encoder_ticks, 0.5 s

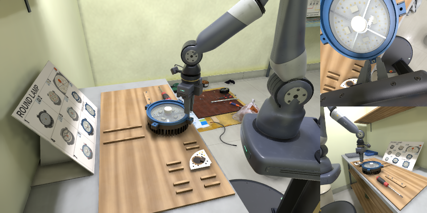R joints -1 19 110 0 50 -154, 392 4 108, 0 0 -100, -43 -90 0, 16. Torso joints 501. Camera 384 696 545, 15 -84 -52, -99 -16 -2
2040,2270,3302,2048,2620,296,16,501

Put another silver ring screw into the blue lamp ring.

2178,2419,3065,2051,2708,474,23,501
